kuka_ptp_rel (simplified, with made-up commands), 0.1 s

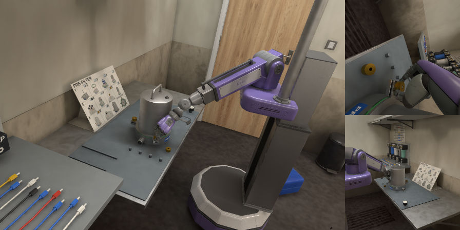R joints -33 62 45 39 -21 -95, 545 354 785, 53 -4 -85, 8 100 0, 5, tips 16 29 121, 17 65 122, 6 32 76, -8 28 69, -16 30 59. Torso joints 706. Base. Camera 324 1434 1555, 13 -86 -49, -97 -22 14

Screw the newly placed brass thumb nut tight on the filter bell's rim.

PTP_REL {A1 -0.87, A2 0.00, A3 -0.5, A4 -6.77, A5 1.63, A6 8.76}
GRIP(0.0)
